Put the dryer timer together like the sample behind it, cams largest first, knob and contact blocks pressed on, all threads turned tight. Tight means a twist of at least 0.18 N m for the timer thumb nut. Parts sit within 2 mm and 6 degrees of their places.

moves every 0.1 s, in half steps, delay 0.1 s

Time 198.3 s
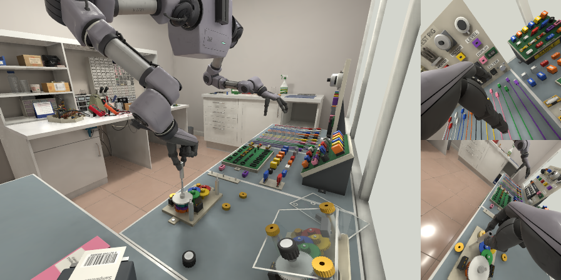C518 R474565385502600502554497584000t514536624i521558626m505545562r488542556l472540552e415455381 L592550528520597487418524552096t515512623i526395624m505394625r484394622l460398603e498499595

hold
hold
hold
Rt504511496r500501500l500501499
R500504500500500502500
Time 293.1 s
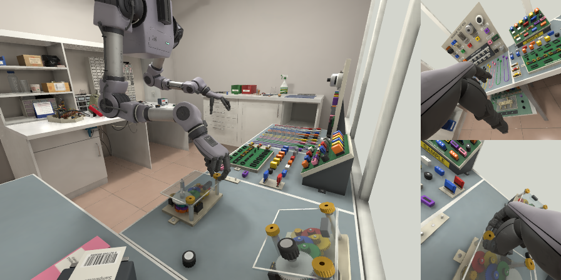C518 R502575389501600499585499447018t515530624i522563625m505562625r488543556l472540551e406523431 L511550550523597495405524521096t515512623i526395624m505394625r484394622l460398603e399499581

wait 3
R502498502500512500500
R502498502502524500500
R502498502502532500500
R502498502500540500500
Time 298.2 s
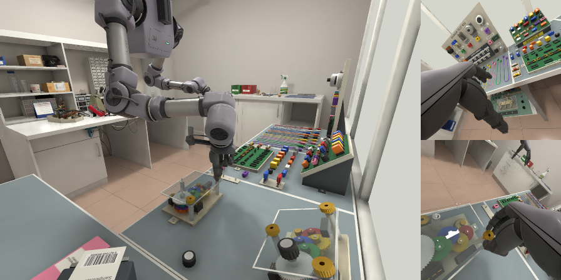C518 R502575388500600499517501598019t514530624i522565625m505563625r489540565l473538558e432516396 L511550550523597495405524521096t515512623i526395624m505394625r484394622l460398603e399499581

R499500504502606500500m500491497r500500497
R501500504502606498500t503518494r500500497l500500498
R501500504502608498500m500491497l500500498
R502500504502610498500r500500497l500500498
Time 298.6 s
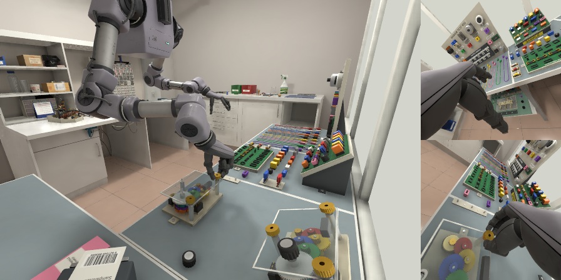C518 R502575388499600500587501549018t514531624i522564625m505563625r489540561l473538555e407517399 L511550550523597495405524521096t515512623i526395624m505394625r484394622l460398603e399499581

R502500504500610498500
R502500504500608498500r500501497l500501498
R504500503500608498500
R504500503498610500500
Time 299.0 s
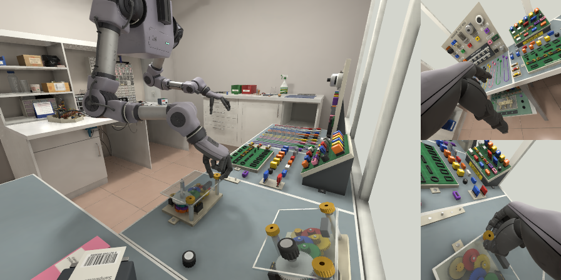C518 R502575388500600501596500472018t514530624i522564625m505562625r488541557l473539553e403522422 L511550550523597495405524521096t515512623i526395624m505394625r484394622l460398603e399499581

R506500503498608500500r500501499l500501498
R506500501498608500500
R506500501500608500500
R506500501500608498500
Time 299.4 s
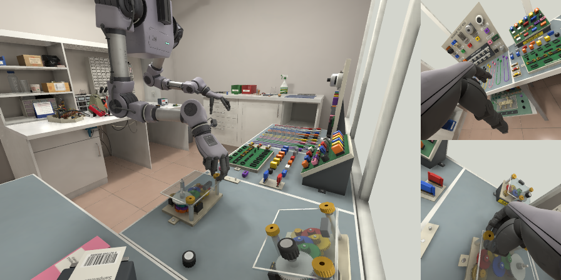C518 R502575389500600501555501417018t513530624i522564625m505562625r488542557l472539551e411523437 L511550550523597495405524521096t515512623i526395624m505394625r484394622l460398603e399499581

R506500499498608500500
R506500499498606500500
R506500497500608500500
R504500498500610500500t505518495m500490496r500501499l500501500
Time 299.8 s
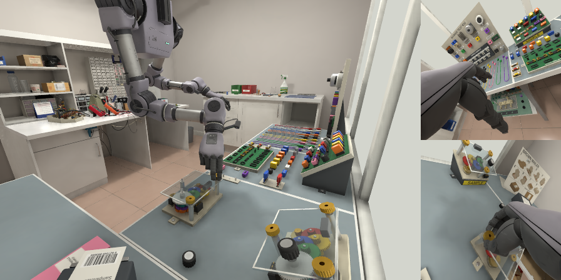C518 R503575388501600500479500402018t513530623i522564625m505563625r488542557l472539551e428523442 L511550550523597495405524521096t515512623i526395624m505394625r484394622l460398603e399499581

R504498498500604502500
R504498498500586502500
R504498498500564500500
R504498498500538500500
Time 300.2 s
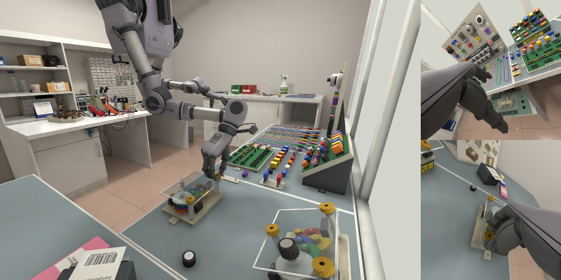C518 R503575388500600500422500437018t514531624i522564625m505563625r488543556l472540551e446520435 L511550550524597495405524521096t515512623i526395624m505394625r484394622l460398603e399499581

hold
hold
R502500500
hold
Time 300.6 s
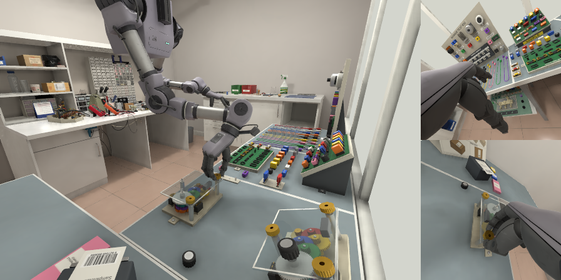C518 R503575388500600500416500446018t514531624i522564625m505563625r488543556l472540551e450519433 L511550550523597495405524521096t515512623i526395624m505394625r484394622l460398603e399499581

hold
hold
R500500500
hold
hold
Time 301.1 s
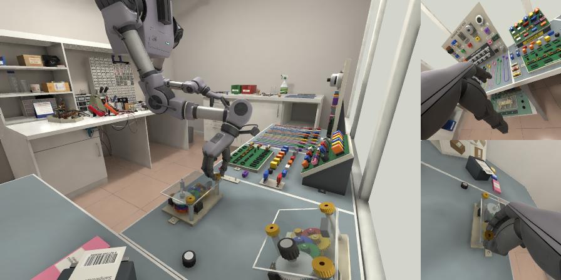C518 R503575388500600500416500446018t515531624i522564625m505562625r488543556l472540551e449519433 L511550550523597495405524521096t515512623i526395624m505394625r484394622l460398603e399499581

hold
R502500500500496500500t503516495m500491496
R502500498500472500500t501508498i500496499m500496498
R504500498500442500500t499500500i500500501m500499500
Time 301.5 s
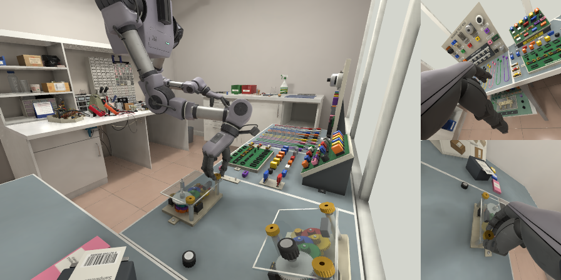C518 R503575388500600500416500445018t515531624i522564625m505562625r488543556l472540551e449519433 L511550550523597495405524521096t515512623i526395624m505394625r484394622l460398603e399499581

R504500498500416500500t500499500i500501500m500501500
R504500498500402498500
R504500499500394498500t501499500i500501500m500501500
R502500502498394498500t500499500i500502500
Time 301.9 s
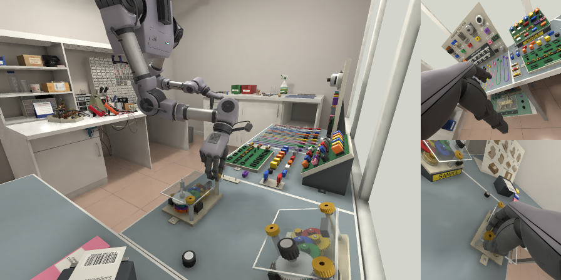C518 R503575388500600501468501405022t515528624i522565625m505565626r488543556l472540551e432523441 L511550550523597495405524521096t515512623i526395624m505394625r484394622l460398603e399499581

R498500502498394498500t500497500i500503500m500502500
R496500502500394500500i500502499m500502499
R498500502500392500500i500501500
R498500500500396498500m500502500r500498504l500499503
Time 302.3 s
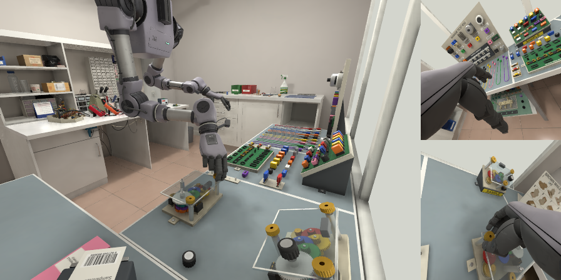C518 R503575389499600500546500411027t515526624i522568625m505567625r488543556l472540551e414523439 L511550550523597495405524521096t515512623i526395624m505394625r484394622l460398603e399499581

R498500500502396498500r500497506l501498505
R498500500502394498500r500498507l501498506
R498500498502392500500i500501500r500499506l500498505
R496500499502392500500t500499500r500500504l500499504
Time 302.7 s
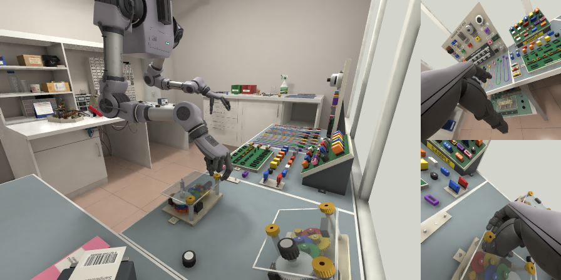C518 R503575389500600499595500469028t515525624i522568625m505568625r489540562l473538556e403522421 L511550550523597495405524521096t515512623i526395624m505394625r484394622l460398603e399499581

R498498500502392500500r500500503
R498500500502394500500
R498500500502394502500
R500498498502394502500
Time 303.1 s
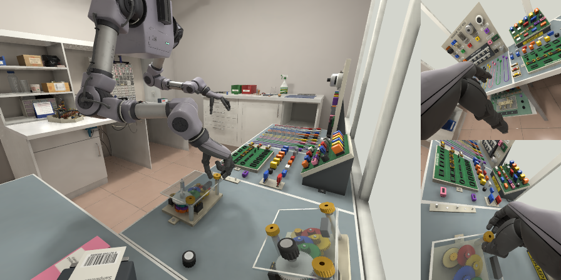C518 R502576389501600498588501548029t515525624i522569625m505568625r489540566l473537559e407517399 L511550550523597495405524521096t515512623i526395624m505394625r484394622l460398603e399499581

R500498498504396501500
R500498498504394503500t500501500i500499500m500498500
R500498498502392504500t500505500i500496500m500495500
R500498500500398502500m500495500
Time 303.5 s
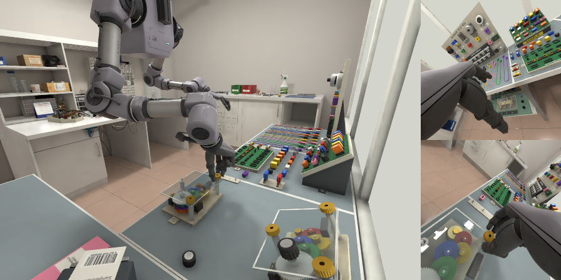C518 R502575388501600499529501596028t515525624i522569625m505568625r489540566l473537559e428516395 L511550550524597495405524521096t515512623i526395624m505394625r484394622l460398603e399499581

R498498500501412504500t500504500i500496500m500495500
R498498500501438504500t500504500i500495500m500495500
R500498500501494504500t500499500i500498500m500500499
R498500500501546504500t500507498i500497499m500497498
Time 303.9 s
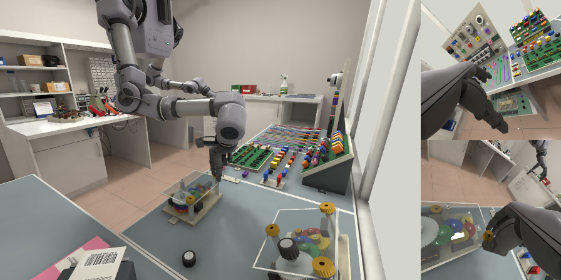C518 R503575388501600500476501597021t515528625i522565626m505563626r489540566l473537559e440516399 L511550550524597495405524521096t515512623i526395624m505394625r484394622l460398603e399499581

R496502501500582502500t501515496i500494498m500494497r500500497l500500498
R498500500500598500500t502521493i499491497m500491496
R498500502502606500500r500500497l500500497
R499500504502606498500t503519494i499490497m500490496r500500497
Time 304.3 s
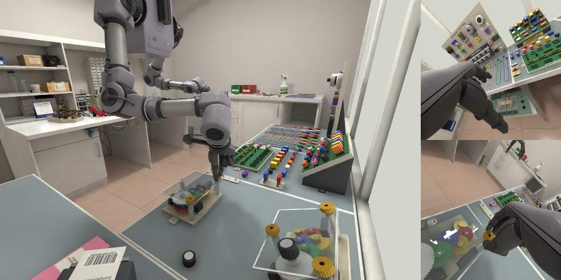C518 R502575388500600499527501596018t514530624i522564625m505563625r489540564l473537558e426516395 L511550550523597495405524521096t515512623i526395624m505394625r484394622l460398603e399499581

R501500504502608498500l500500498
R501500504502610498500r500500497l500500498
R502500504502608498500r500501497l500500498
R502500504500606498500
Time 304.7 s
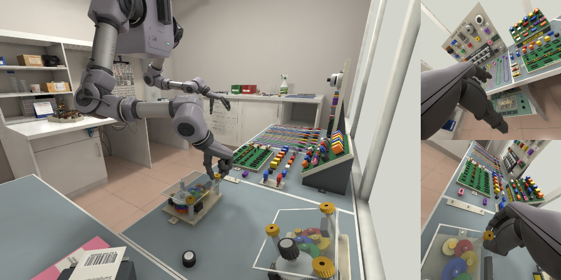C518 R502575388499600500588501547018t514530624i522563625m505562625r489540561l473537555e406517400 L511550550523597495405524521096t515512623i526395624m505394625r484394622l460398603e399499581

R502500504500608498500m500491497r500501497l500501498
R504500503500608500500
R504500501500608500500
R504500503498610500500r500501499l500501498
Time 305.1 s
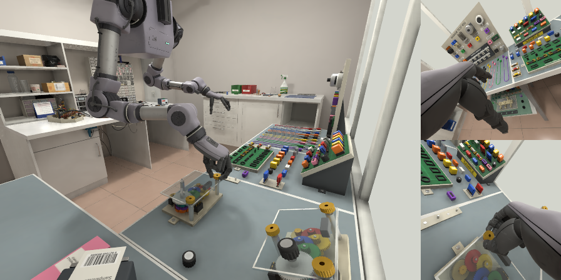C518 R502576388500600501596500472018t514530624i522563625m505562625r488542557l473538553e403522422 L511550550523597495405524521096t515512623i526395624m505394625r484394622l460398603e399499581

R504500501498606500500
R506500501498608500500
R504500501498606500500
R504500499498610500500
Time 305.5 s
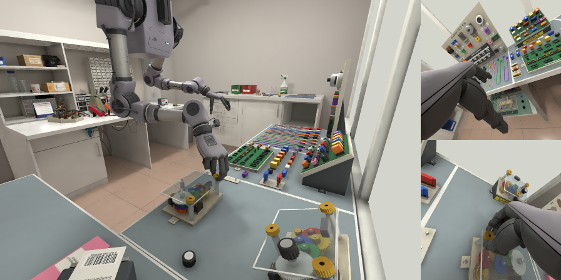C518 R502576388500600501547500412018t514530624i522563625m505562625r488543556l472539551e415523440 L511550550523597495405524521096t515512623i526395624m505394625r484394622l460398603e399499581

R504500499500610500500
R504498499500608500500t505520493i499492497l500501500
R504498498500608502500
R504500498500604502500
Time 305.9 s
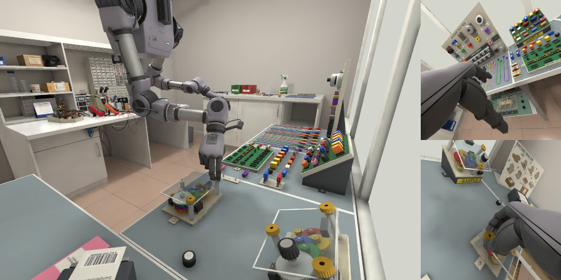C518 R503576388501600500470501405018t514530624i522563625m505562625r488543556l472539551e433523441 L511550550523597495405524521096t515512623i526395624m505394625r484394622l460398603e399499581

R504498498500588502500
R504498498500566502500
R504498498500538500500
R502498498500514500500
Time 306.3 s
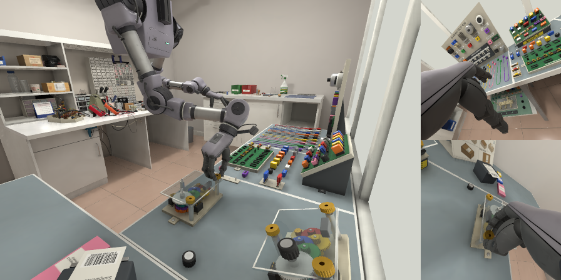C518 R503576388500600500417500444018t515531624i522564625m505563625r488543556l472540551e449519433 L511550550523597495405524521096t515512623i526395624m505394625r484394622l460398603e399499581

Rt503518494i499490497
hold
R504498498500496500500t502514496i499493498m500492497
R504498498500472500500t501505499i500498499m500497499
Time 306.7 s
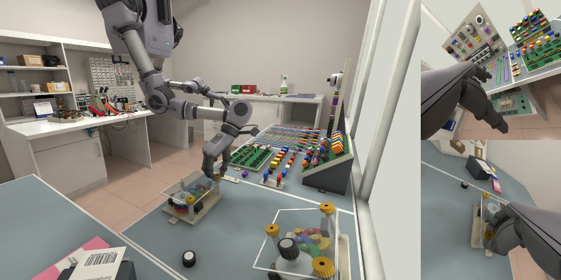C518 R503576388500600500416500446018t515531624i522564625m505563625r488543556l472540551e449519433 L511550550523597495405524521096t515512623i526395624m505394625r484394622l460398603e399499581

R504498498500442500500t500499500i500501500m500501500
R504498498498418500500
R504498498498400498500t500499500i500501500m500501500
R502500502500394498500i500501500
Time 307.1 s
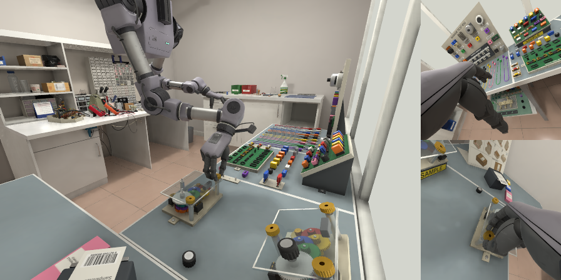C518 R503575388500600500450500413022t515529624i522565625m505565626r488543556l472540551e437522440 L511550550523597495405524521096t515512623i526395624m505394625r484394622l460398603e399499581

R498500502500394500500t500498499i500503500m500502499
R498500502500392500500t500497499m500502499
R498502502500392498500i500501500
R498502502500394498500t500499500
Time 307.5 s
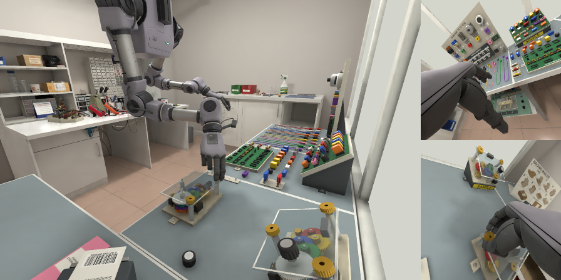C518 R503575388499600500517500401025t515527624i522567625m505567625r488543556l472540551e423523442 L511550550523597495405524521096t515512623i526395624m505394625r484394622l460398603e399499581

R496500501500394498500m500502500r500499504l500499503
R498500500500394500500t500500501i500501500r500499505l501498505
R498500500502392500500r500499505l501498506
R498500500504394499500r500499505l500499505
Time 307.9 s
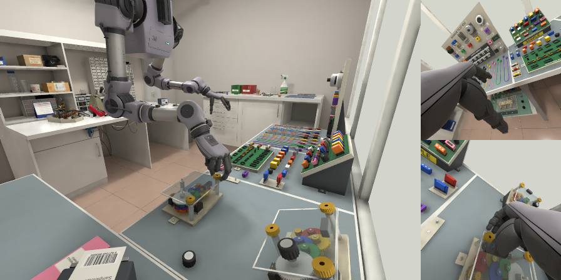C518 R503575389499600499588500452028t515525624i522568625m505569625r488542560l473538555e405523427 L511550550523597495405524521096t515512623i526395624m505394625r484394622l460398603e399499581

R498500500502394500500r500499505
R498500500502394500500l500500502
R498500500504394501500t500499500
R498500498504392501500
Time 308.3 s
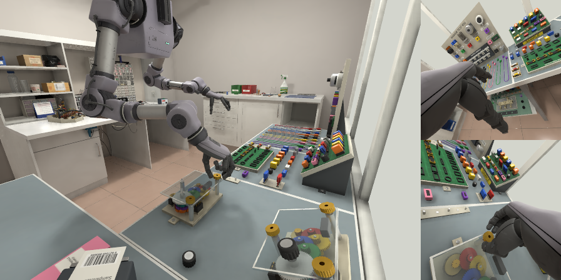C518 R502576389500600498596500529029t515525624i522568625m505569625r489540565l473538559e405518403 L511550550523597495405524521096t515512623i526395624m505394625r484394622l460398603e399499581

R500500498504394501500
R500500498502396502500
R498498498502394502500t500502500m500499500
R498498500502394504500t500505500i500497500m500496500
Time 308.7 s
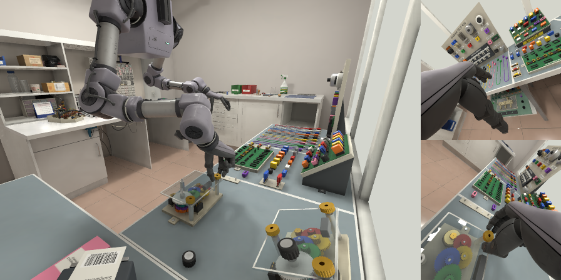C518 R502576388501600498548501588029t515524624i522568625m505569625r489540565l473538559e421516394 L511550550524597495405524521096t515512623i526395624m505394625r484394622l460398603e399499581

R500498500502396504500
R502498502502412504500t500504500m500496500
R500496502501438504500t500504500i500501500m500495500
R496498501501494504500t500504500
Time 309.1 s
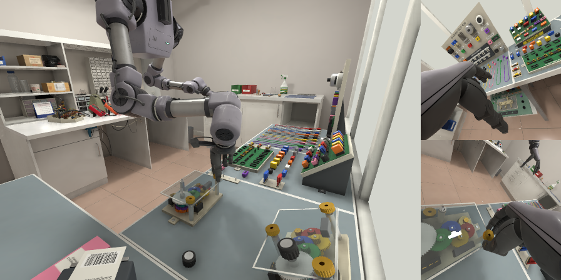C518 R503576388502600500481501598022t515529624i522567625m505565625r489540566l473538559e440516399 L511550550524597495405524521096t515512623i526395624m505394625r484394622l460398603e399499581

R496500501501546504500t499500500m500501500
R496500501500580502500t500508498i500497500m500498499
R496500502500598500500t502515496i499493499m500493497r500500497l500500497
R498500502502606500500t503520493i499490498m500490496
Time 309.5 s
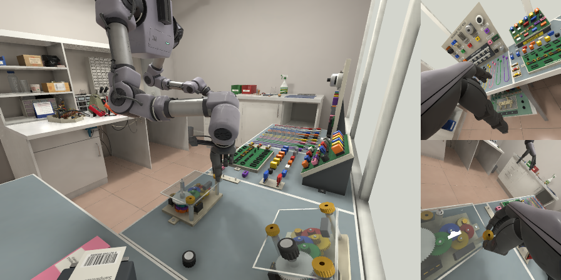C518 R502575388500600499517501599020t514530624i522567625m505564625r489540565l473538559e426516395 L511550550523597495405524521096t515512623i526395624m505394625r484394622l460398603e399499581

R499500504504610499500r500500497
R499500506502608498500t504520493i499490497m500490496r500500497l500500498
R501500506502606498500l500500498
R503500506502608498500r500500497l500500498
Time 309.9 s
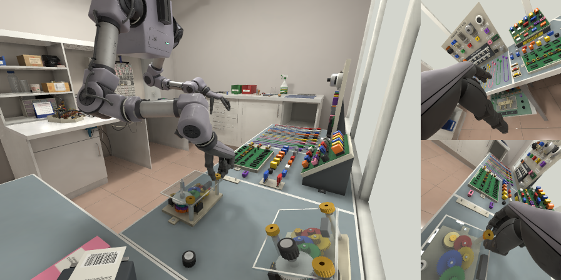C518 R502576388499600499582501557018t514531624i522565625m505563625r489541561l473538556e406517399 L511550550523597495405524521096t515512623i526395624m505394625r484394622l460398603e399499581

R503500506500608498500i499491498r500501497l500501498
R505500505500608498500
R504500503500606498500r500501497l500501498
R506500503500610500500
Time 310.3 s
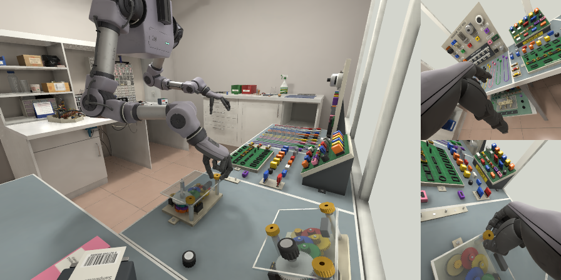C518 R502576388500600500598500482018t514531624i522564625m505562625r488541558l473539553e403522422 L511550550523597495405524521096t515512623i526395624m505394625r484394622l460398603e399499581

R506500503500610500500
R506500501500608498500t505521493m500492497r500501499l500501499
R508500501498608500500
R508500501498608500500
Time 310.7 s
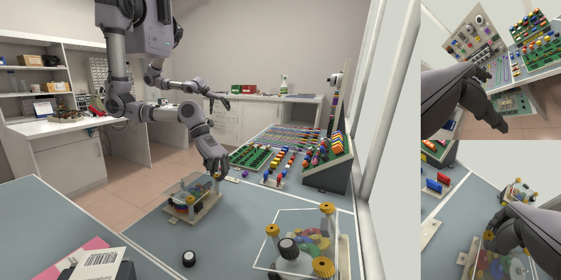C518 R502576388500600501556501417018t514530624i522564625m505562625r488542556l472539552e415523439 L511550550523597495405524521096t515512623i526395624m505394625r484394622l460398603e399499581

R508500499498610500500
R508498497498608500500
R508498497500608500500
R506498497500608500500
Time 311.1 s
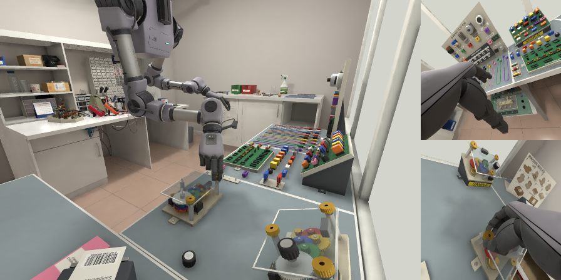C518 R502576389500600500479500402018t514530624i522564625m505562625r488543556l472540552e434523441 L511550550523597495405524521096t515512623i526395624m505394625r484394622l460398603e399499581

R505498495500604500500
R505498495498588502500
R505498495498566502500
R503498496500536500500t506521493m500491496l500501499
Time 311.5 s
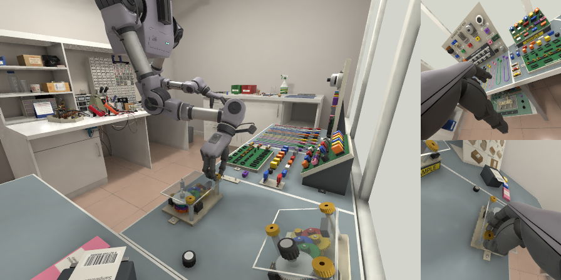C518 R503576388500600500422500437018t514531624i522564625m505563625r488543556l472540552e449519434 L511550550524597495405524521096t515512623i526395624m505394625r484394622l460398603e399499581

hold
R503498496500504500500
hold
hold
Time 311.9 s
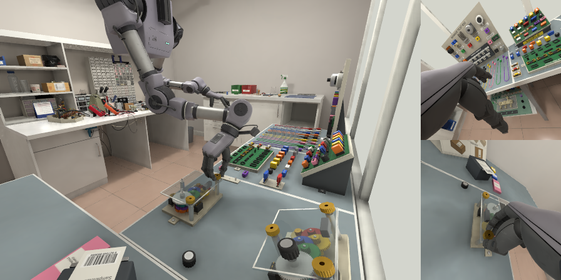C518 R503576389500600500416500446018t515531624i522564625m505562625r488543556l472541551e450519433 L511550550523597495405524521096t515512623i526395624m505394625r484394622l460398603e399499581

R502500498500500500500
hold
hold
hold
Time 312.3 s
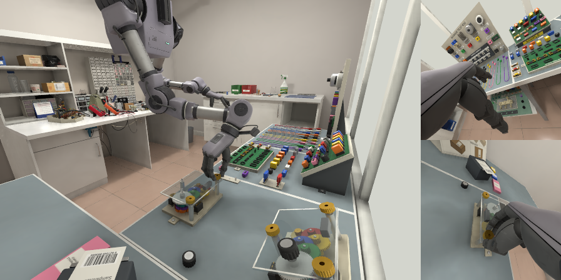C518 R503576389500600500416500446018t516531624i522564625m505562625r488543556l472541551e450519433 L511550550523597495405524521096t515512623i526395624m505394625r484394622l460398603e399499581

R503498496500472500500t503517494i499493497m500493497
R505498495500440500500t501507498i500497499m500497499
R505498495500416498500t500499500i500500501m500499500
R505498495498402498500i500500501m500501500
